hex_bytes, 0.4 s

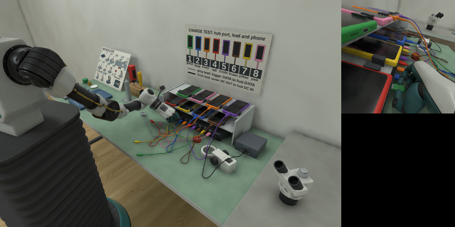R 8 672 1013, 42 89 19, 66 -15 -73, 4, tips 15 34 105, 18 60 109, 6 45 62, -10 43 56, -22 41 51. Base. Camera 1442, -2 52 85, 100 4 0

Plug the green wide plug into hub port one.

7EF7F68068017F2801E2D7E47418427E38B8854800800800800800800800800800800800800
